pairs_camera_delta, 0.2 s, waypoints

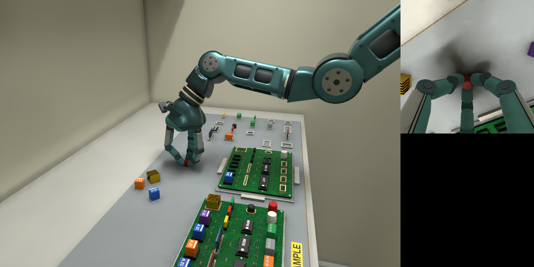R -34 66 776, 0 92 38, 97 -10 23, 12, tips 0 -14 154, 13 7 154, -13 7 154. Base. Camera 388, 0 -92 -38

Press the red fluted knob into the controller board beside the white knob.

position x=+0 y=+1 z=+0 rotation rx=+0.0 ry=+0.0 rz=-0.1 grip=-12 thumb thumb_x=+0 thumb_y=+10 thumb_z=-6 index index_x=-14 index_y=-8 index_z=-10 middle middle_x=+14 middle_y=-8 middle_z=-10 | base forward=+0 left=+0 turn_left=+0.0
